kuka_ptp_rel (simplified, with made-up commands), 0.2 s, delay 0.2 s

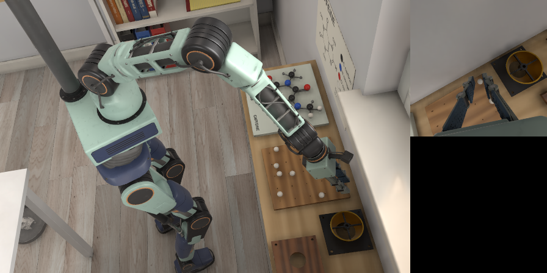R joints 49 59 4 93 42 3 -53, 498 -449 64, 37 -27 -89, -59 -80 0, 24. Torso joints 420. Base. Camera 30 -906 1260, 13 57 -81, 88 -44 -16

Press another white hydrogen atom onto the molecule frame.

PTP_REL {A1 0.44, A2 1.32, A3 0.69, A4 -0.70, A5 -0.37, A6 -0.76, A7 -0.13}
